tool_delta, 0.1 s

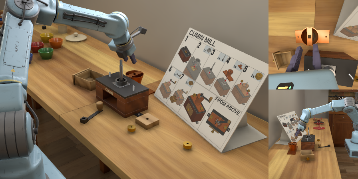R -2 533 1299, 31 86 40, 78 0 -62, 31. Base. Camera 672, 0 45 89, 100 -1 0

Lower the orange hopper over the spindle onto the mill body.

R501494526492499514500
